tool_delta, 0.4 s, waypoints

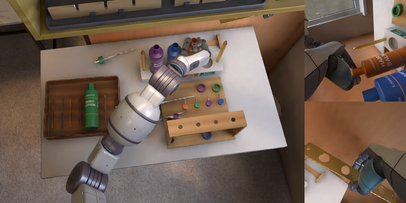R 416 926 706, -1 100 4, -27 -5 96, 40, tips 21 28 153, 30 88 155, 6 88 154. L 155 973 589, -1 33 94, -100 4 -2, 5, tips 23 -41 152, 24 -76 154, 9 -56 78. Base. Camera 1195, 0 94 34, 100 0 0

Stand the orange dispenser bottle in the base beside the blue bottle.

R500500498500500500485t504537488i499475493m501487496 L505499499500499501495t505469487i506534485m500500501 B500500500
